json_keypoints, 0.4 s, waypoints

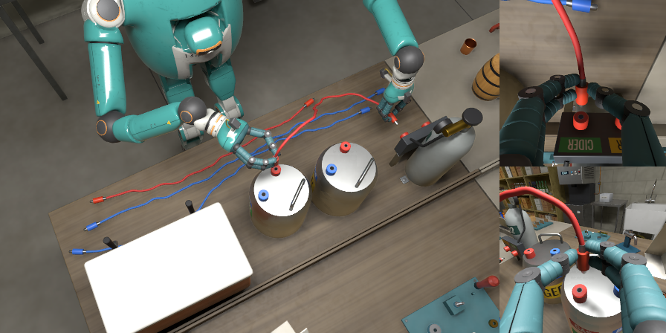R 618 -16 1147, 82 55 -14, 56 -83 1, 9, tips 0 -14 144, 12 11 146, -12 14 146. L 584 425 967, 14 1 -99, 0 100 1, 9, tips 0 13 145, 12 -11 146, -12 -14 147. Base. Camera 1000 -267 2164, -35 17 -92, 45 89 0
{"right": {"points": [519.3, -81.9, 1164.4, 609.7, -3.5, 1147.1, 625.9, -27.5, 1147.3], "thumb": [0.0, -13.9, 144.5], "index": [11.5, 10.6, 146.2], "middle": [-11.5, 13.8, 146.4]}, "left": {"points": [567.3, 423.6, 1086.1, 584.2, 439.8, 967.5, 584.1, 410.8, 967.1], "thumb": [0.0, 13.4, 144.7], "index": [11.5, -11.2, 146.3], "middle": [-11.5, -14.2, 146.5]}, "base": [0.0, 0.0, 0.000]}

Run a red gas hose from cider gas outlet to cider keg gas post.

{"right": {"points": [515.1, -73.7, 1132.9, 608.0, 0.9, 1115.6, 619.2, -15.7, 1115.8], "thumb": [0.0, 9.2, 132.4], "index": [11.5, -6.5, 137.9], "middle": [-11.5, -5.9, 137.6]}, "left": {"points": [587.2, 426.4, 1080.0, 606.0, 437.3, 961.6, 605.4, 417.3, 961.3], "thumb": [0.0, -10.6, 131.9], "index": [11.5, 6.7, 137.7], "middle": [-11.5, 5.7, 137.8]}, "base": [0.0, -0.2, 0.000]}
